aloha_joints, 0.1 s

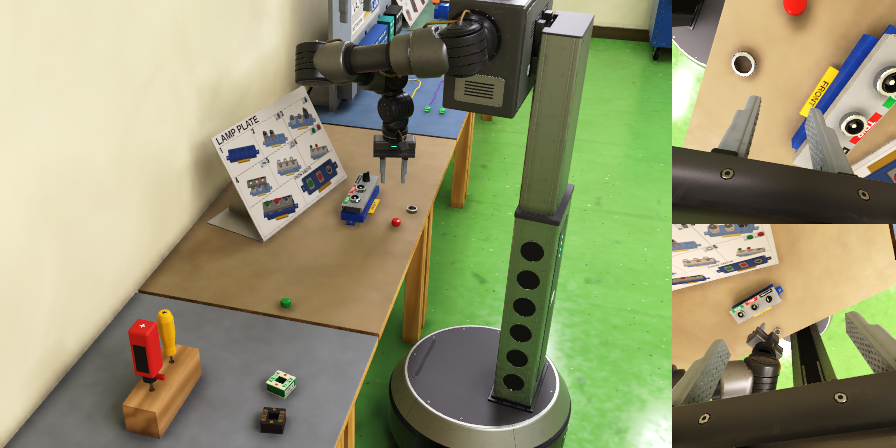R joints 150 1 -132 106 -35 48 -155, 452 -51 502, 0 0 -100, -14 -99 0, 110. L joints 78 1 -120 125 -71 -27 -36, 285 77 98, 0 0 -100, 93 37 0, 44. Torso joints 886. Base. Camera -379 1968 1166, 35 -78 -52, -92 -40 0
[1.360, 0.017, -2.100, 2.175, -1.241, -0.471, -0.628, 0.40, 2.610, 0.012, -2.298, 1.845, -0.606, 0.833, -2.705, 1.00, 0.886, 0.000, 0.000, 0.000]

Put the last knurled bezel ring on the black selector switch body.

[1.337, -0.066, -2.164, 2.203, -1.230, -0.521, -0.030, 0.40, 2.611, 0.014, -2.298, 1.847, -0.606, 0.832, -2.705, 1.00, 0.886, 0.000, 0.000, 0.000]
